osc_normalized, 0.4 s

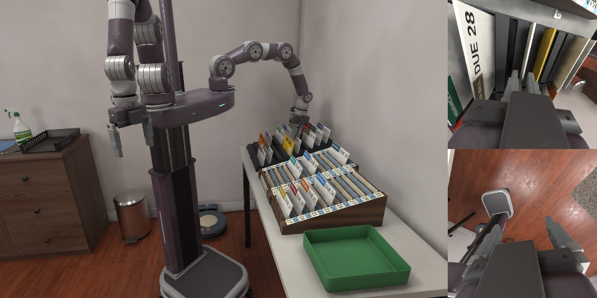R 215 -404 394, 0 0 -100, 0 -100 0, 94. L 270 549 156, -13 -13 -98, -71 -68 18, 20. Base. Camera 910 -799 671, -61 70 -37, 77 64 -5

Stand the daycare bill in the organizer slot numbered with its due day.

[0.000, 0.000, 0.000, 0.000, 0.000, 0.000, -1.00, -0.009, -0.004, -0.026, 0.000, 0.000, 0.000, 0.58, 0.000, 0.000, 0.000]
